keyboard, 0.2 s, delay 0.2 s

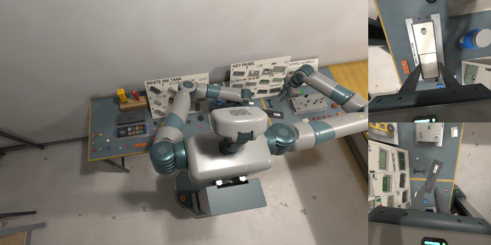R 616 1061 605, 0 100 0, 6 0 -100, 30. L 341 1197 550, -1 100 0, -16 0 99, 60. Base. Camera 1265, -1 92 38, 100 1 0

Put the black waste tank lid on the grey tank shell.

R> d3 f30 s4 e3 L> a11 r15 s2
